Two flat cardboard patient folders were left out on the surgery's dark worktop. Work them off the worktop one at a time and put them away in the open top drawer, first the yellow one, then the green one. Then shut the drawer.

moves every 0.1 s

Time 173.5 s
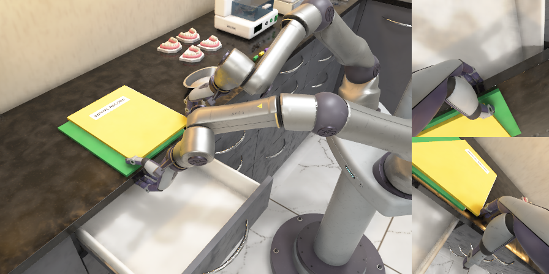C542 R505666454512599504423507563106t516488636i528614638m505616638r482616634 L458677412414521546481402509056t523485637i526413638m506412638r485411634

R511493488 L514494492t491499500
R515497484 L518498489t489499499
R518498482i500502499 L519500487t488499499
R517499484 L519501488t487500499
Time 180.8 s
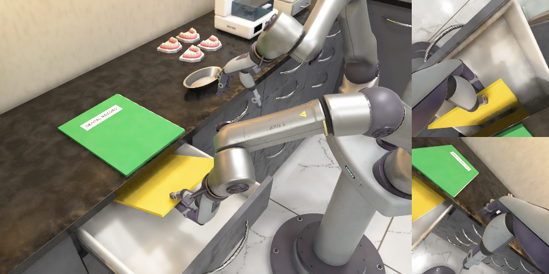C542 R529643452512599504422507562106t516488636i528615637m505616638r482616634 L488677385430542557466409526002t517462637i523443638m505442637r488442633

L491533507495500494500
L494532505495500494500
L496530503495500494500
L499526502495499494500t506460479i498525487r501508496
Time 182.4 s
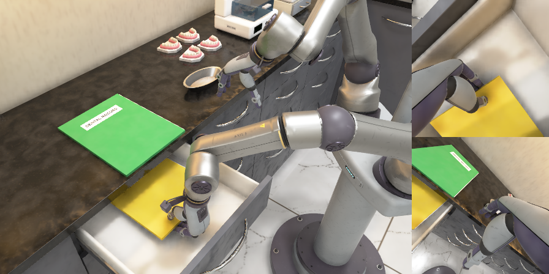C542 R529643452512599504422507562106t516488636i528615637m505616638r482616634 L485701387443568546447427543011t517463636i524433641m505437640r487434636

L503498498497501496500t500501500i500499499m500498499r500499499
L503499497498500497500t500504500i500495499m500494499r500496498
L503499497498500497500t500511500i501490498m500489499r500496497
L503499498498500498500t500517500i501488498m500485498r499490498
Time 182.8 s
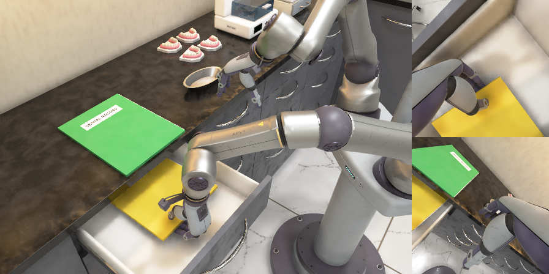C542 R529643452512599504422507562106t516488636i528615637m506616638r482616634 L487701385446572544444431545028t517470636i525425639m505428639r486429634

L504499498498500498500i501490499m500487499r499484498
L503499498t500506501i500495500m500493500r499484499
L503500498499500498500t500500501i500499500m500498500r499494500
L504500497498500498500r500502501
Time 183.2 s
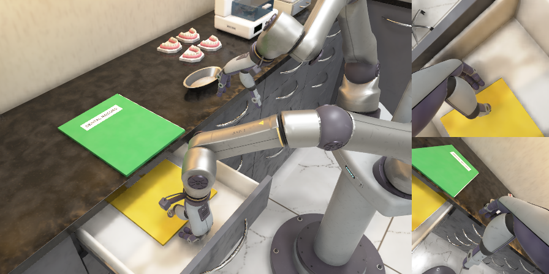C542 R529643452512599504422507562106t516488636i528615637m506616638r482616634 L488701385448574542442433546045t516480637i525418638m505418638r485413633

L503500498498500498500t500499500
hold
hold
hold
R495504500500498500500 L499490500502500502500t500505500i501495500m500495500r500495500
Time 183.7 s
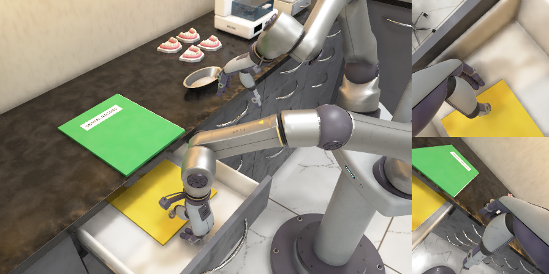C542 R529643452512599504422507562106t516488636i528615637m505616638r482616634 L489701384449576541441435548044t517479637i525418638m506418638r485417634

R489509499499495499500 L497480501503500504500t500511500i501489500m500489500r499490500
R482515499499492499500 L490475501502501509500t500515500i501485500m500485500r499486500
R476519500499490499500 L481477501501501514500
R474522500499488499500 L474479500500501517500m500495500
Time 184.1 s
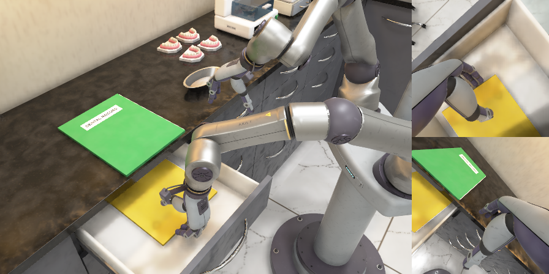C542 R522649452513599505416509553106t516488636i528615637m505616638r482616634 L484691384440567544451426546072t516493637i527404638m506403638r484404634

R473523501499487500500 L470484500499502518500i500499500
R476522501499488500500 L469486499498502519500
R479520501499489500500 L469487499497502519500
R484515501499492500500 L471487499498502518500
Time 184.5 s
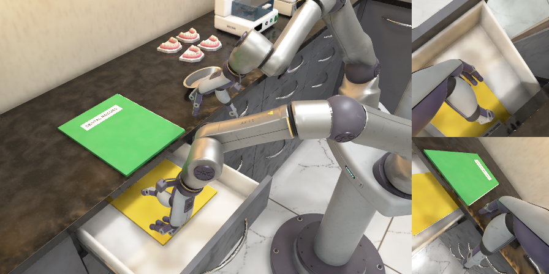C542 R511658452513599506408510537106t516488636i528615637m505616638r482616634 L470683384425550544474417550076t516495637i527403638m505402638r484402634

R490510501499495500500 L473489499498501516500
R495504500 L479491499498501513500
R498501501500499500500 L486494500499501509500
L493497499500500505500
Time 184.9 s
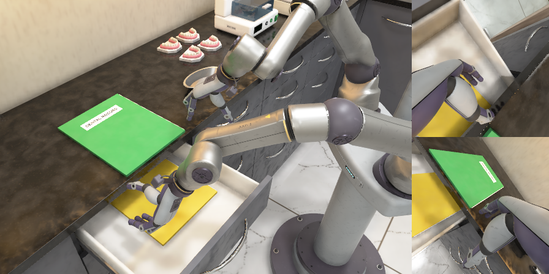C542 R508661452514599506406511532106t516488636i528615637m506616638r482616634 L460679384418536545492415552076t516495637i527403638m505402638r484402634

hold
hold
hold
R497505500 L493501506
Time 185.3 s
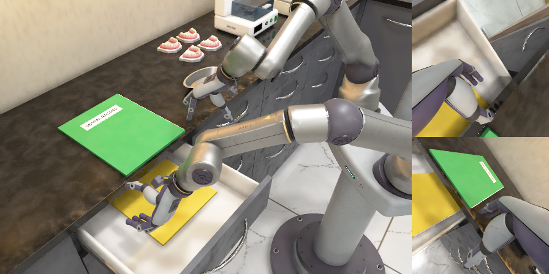C542 R508661452513599506406511532106t516488636i528615637m505616638r482616634 L460679384417534545493415552076t516495637i527403638m505402638r484402634

R493510500 L486501512
R490512500 L482501517
R490512498 L481501517
R491512498 L486505516
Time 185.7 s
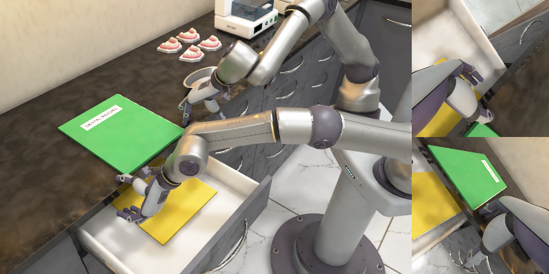C542 R504666452514599506406511532106t516488636i528615637m506616638r482616634 L452679391418534545493415552076t516495637i527403638m506402638r484402634

R493510497 L494507511
R494506496 L499506509
R495506494 L503505508
R496506493 L505503508
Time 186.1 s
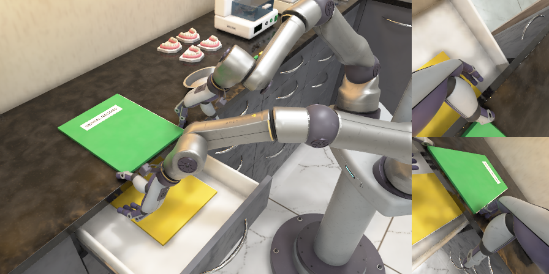C542 R501667450512599507406509533106t516488636i528614637m506615638r482616634 L452681395417534545493415552077t519496637i527403638m505402638r484402634

R497505493m500502500 L505502507
R500505492 L506502503t496499500
R505505491i500503499 L507502499t492500499
R510505487i500503499 L511502494t488501499
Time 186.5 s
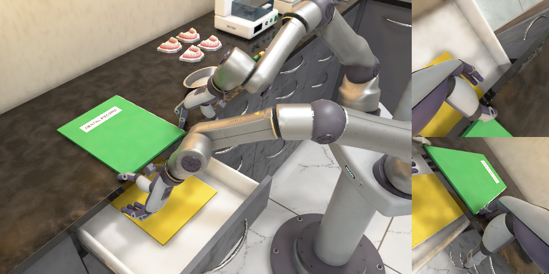C542 R502668449512599507406509534106t516488636i528614637m505618637r482616634 L455681395417534544492414551074t525493637i527403638m505402638r484402634

R514505485m500499501 L514502492t487502499
R517504483i500502499 L516502490t485502499
R516504484m500496501 L515502491t483502499
R513504486m500494501 L512502493t482503499
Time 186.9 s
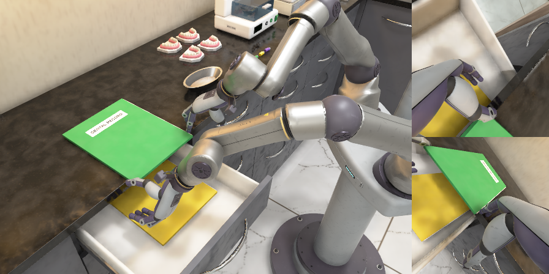C542 R508668444512599507407508535106t516488636i528615637m505620637r482616634 L461681390417534544492414551074t524493637i527403638m505402638r484402634

R509504490m500493501 L507502496t481503498
R509503498m500493502 L499501494t480503498
R511502505m500493502 L494501491t480503498
R508502506m500493502 L494501493t485502498
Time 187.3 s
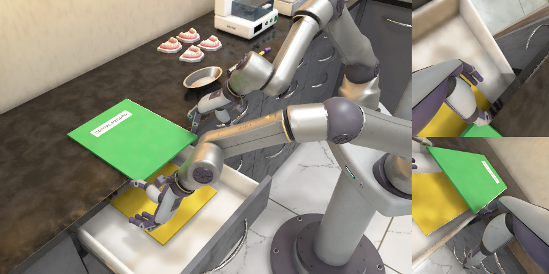C542 R512667444512599507406509533106t516488636i529616637m506615638r482616634 L460681386417534545492414551077t507497636i527403638m506402638r484402634

R504503503m500493501 Lt493500499
Ri500499500m500499500 Lt499500500
Rm500503499 Lt502499500
R501499501m500504499 Lt509498501i500502500m500503500r500503500
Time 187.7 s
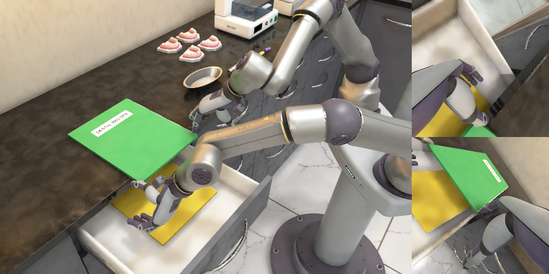C542 R513668444513599506406511532106t516488636i528615637m505614638r482616634 L460681386417534545493415552076t505496635i527403638m505403638r484402634

R504493505 L501498500503500499500t511495501i500504500m500505500r500505500
R508486509 L501496502506500498500t510494501m500505500r500505500
R513476511 L501493506510501497500t505494501i500504500m500505500r500505500
R516466510 L501490508514501497500t502494501i500504500m500505500r500505500
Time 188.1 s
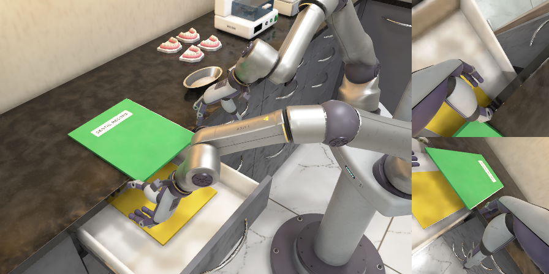C542 R517660448513599506406511532106t516487636i528615637m505615638r482616634 L460679388419531549490409541064t516489637i526408638m505409638r485409634

R518461505 L501488509516502496500t501495500i500504500m500505500r500505500
R516463500500500500500 L502489510516502495500i500504500m500505500r500505500
R512471497 L502489511516502496500t500496500i500505500m500505500r500505500
R508480498 L503489511515502497500t500496500i500505500m500505500r500505500
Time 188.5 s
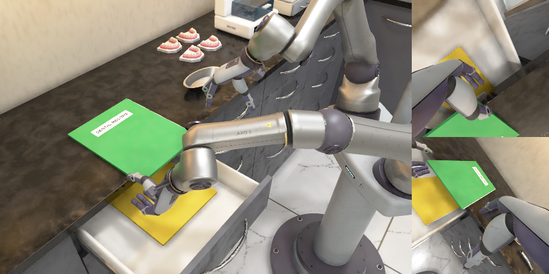C542 R523646448513599506406510532106t516487636i528615637m505615638r482616634 L461674393421523557485403519053t516484637i526413638m506416638r485415634

R504491499 L508494516510502498500t500496500i499505500m500505500r500505500
L514497522504501499500t500496500i499506500m500505500r500505500
L518498526t500496500i499506500m500505500r500505500
L518500525t500496500i499506500m500505500r500505500
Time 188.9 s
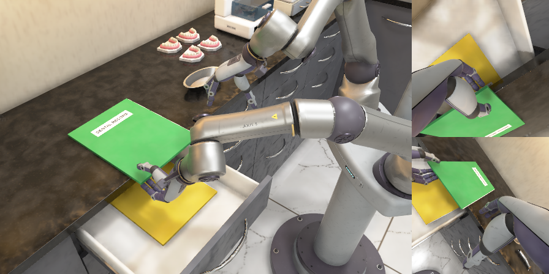C542 R524644449513599506406511532106t516487636i528615637m505615638r482616634 L467672403422520559484402513041t517479637i525421638m506422638r486422634

L515500521t500496500i499506500m500505500r500505500
L511500516t500496500i499506500m500505500r500505500
L506499509t500495500i499506500m500505500r500505500
Lt500495500i499506500m500505500r500505500
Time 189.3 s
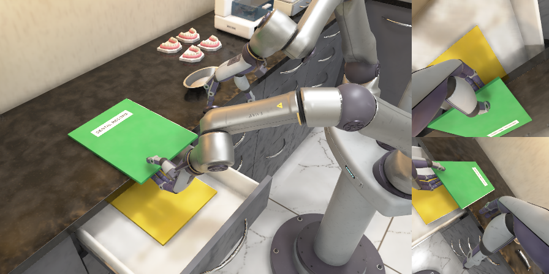C542 R524644449513599506406511532106t516487636i528615637m506615638r482616634 L471672409422521559484402513029t517474637i524429638m506429638r486428634

L500500500t500495500i499506500m500505500r500505500
Lt500495500i499506500m500505500r500505500
Lt500495500i499506500m500505500r500505500
Lt500495500i499506500m500505500r500505500
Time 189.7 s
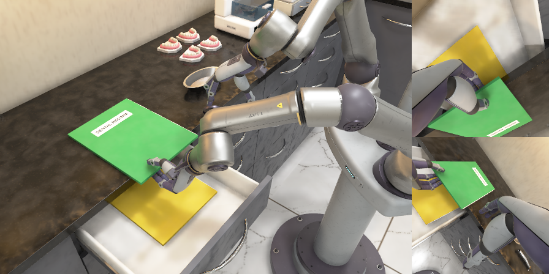C542 R524644449513599506406511532106t516487636i528615637m505615638r482616634 L471672409422521559484402513017t517469637i524435638m505434638r487434634

Lt500495500i499507500m500505500r500505500
Lt500495500i499507500m500505500r500505500
L500500500t500495500i500502499m500505500r500505500
Lt500499500i500500499m500505500r500505500
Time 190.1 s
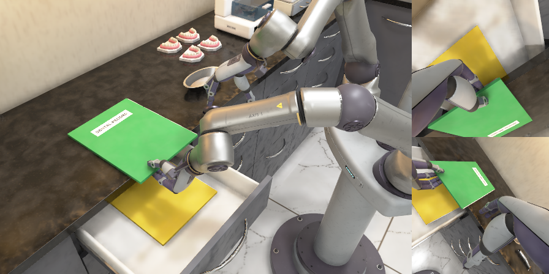C542 R524644449513599506406511532106t516487636i528615637m505615638r482616634 L471672409422521559484402513007t517464637i523441639m505440638r487440634

Lt501484495i499512496m500503498r501507499
Lt503469487i498522491m500507495r500505498
Lt505458478i498526487m500511493r501507497
Lm500510494
Lt505459479i498527487m500511494
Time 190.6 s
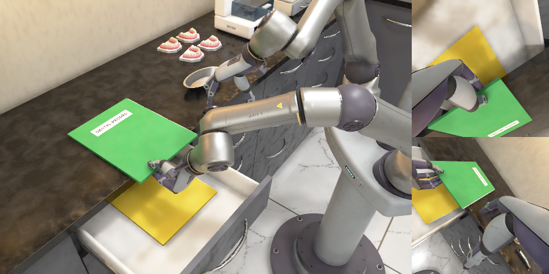C542 R524644449513599506406511532106t516487636i528615637m505615638r482616634 L471672409422521559484402513002t517461637i523443638m506442637r488442634

hold
L501499499r501508496
L504494497501500500500
L508488493502500501500
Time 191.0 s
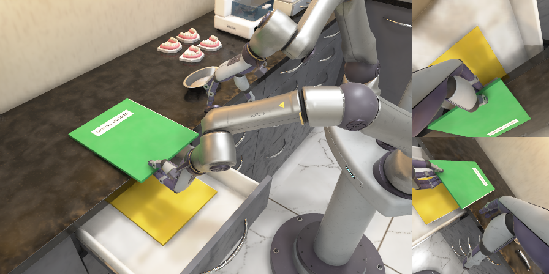C542 R524644449513599506406511532106t516487636i528615637m506615638r482616634 L472671408422520559484402513003t517462637i523443639m505442637r488442634

L512479489
L516472485500501499500
L519464482500501498500
L520460480500501497500m500510495r500505498
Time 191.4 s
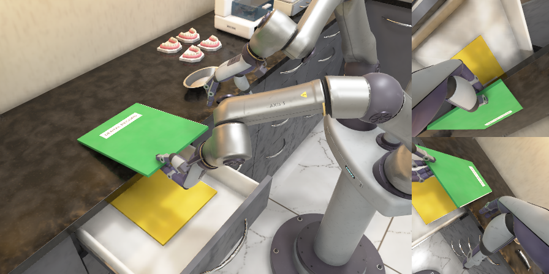C542 R524644449513599506406511532106t516487636i528615637m506615638r482616634 L480657401423520560484402512002t517462637i523444638m505443637r488443633

L521457479499501497500
L522457477499500497500
L525463473499500496500
L528468469498501496500
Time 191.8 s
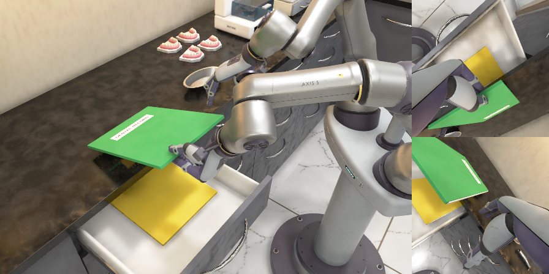C542 R524644449513599506406511532106t516487636i528615637m506615638r482616634 L489642392424526560479403514002t517463637i523445638m506443637r488443633

L530470466497501496500m500508496
L530472466497501495500
L529474466497501494500
L528476467497501494500
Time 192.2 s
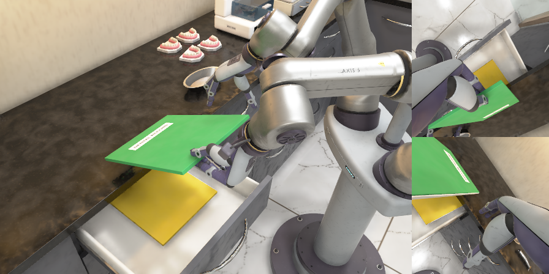C542 R524644448513599506406511532106t516487636i528615637m505615638r482616634 L504629375428536559470407521002t517463637i523445638m505443637r488443633

L525480471497501495500
L521485475497501496500
L515489482498501497500
L510492488499500498500
